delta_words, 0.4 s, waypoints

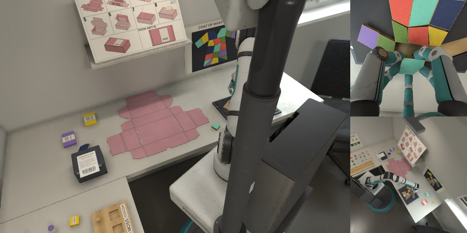R 303 848 1077, 0 100 0, -91 0 41, 41, tips 0 -27 146, 28 -9 147, 18 25 147, -16 23 147, -25 -8 147. Base. Camera 1688, -4 68 73, 100 6 0

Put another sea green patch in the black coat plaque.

R left 1 down 7 tipaway 0 close 3t500500499i500500499m500500499r500500500l500501499 B500500500
